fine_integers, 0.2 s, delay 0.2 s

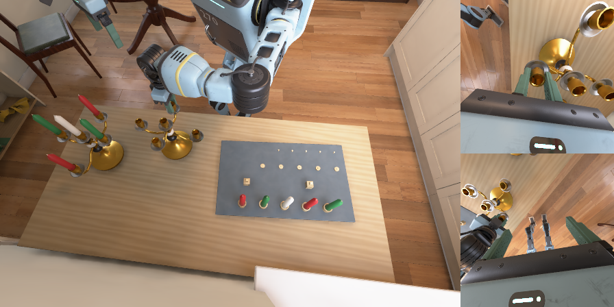R 490 -93 404, 0 0 -100, 0 -100 0, 110. L 460 91 182, 1 0 -100, 84 54 1, 28. Base. Camera 659 614 837, -29 -31 -91, -69 72 -3
48969,-9276,40358,-31396,-7,-24,11000,46003,9085,18238,15008,27462,84,2764,0,0,0

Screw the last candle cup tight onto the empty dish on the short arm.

48954,-9283,40356,-31396,-6,-23,11000,46029,8994,18123,2204,31204,178,4264,5,0,-1
